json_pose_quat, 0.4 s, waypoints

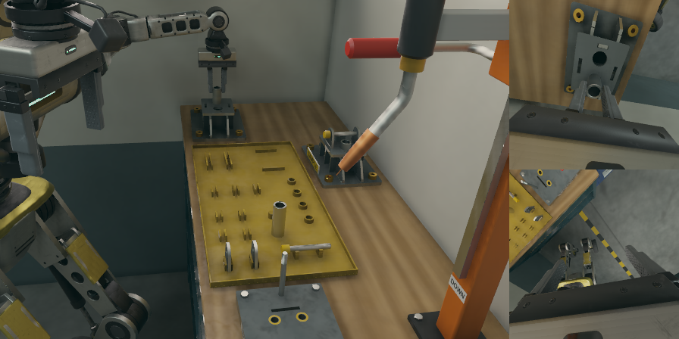R 349 -257 395, 0 0 -100, 0 -100 0, 110. L 205 660 115, 1 0 -100, -92 -40 0, 27. Base. Camera 683 -681 653, -22 84 -50, 96 27 4
{"right": {"position": [0.349, -0.257, 0.395], "rotation": [0.001, -1.000, 0.000, 0.000], "gripper": 0.110}, "left": {"position": [0.205, 0.660, 0.115], "rotation": [0.001, -0.837, 0.547, -0.003], "gripper": 0.027}, "base": [0.000, 0.000, 0.000]}

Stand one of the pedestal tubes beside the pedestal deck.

{"right": {"position": [0.349, -0.257, 0.396]}, "left": {"position": [0.205, 0.660, 0.105], "rotation": [0.001, -0.837, 0.547, -0.002], "gripper": 0.018}}
